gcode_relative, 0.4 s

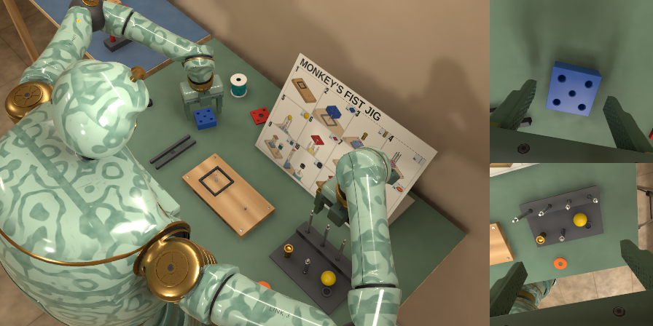R 380 -345 247, -1 1 -100, -1 -100 -1, 110. L 474 217 41, 0 0 -100, 90 -43 0, 80. Base. Camera -83 -549 1158, 39 41 -83, 73 -68 1

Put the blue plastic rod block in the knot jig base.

T2 G91 G1 X1.5 Y-0.5 Z-18.4 A0.1 B0.2 C0.0 S79.6
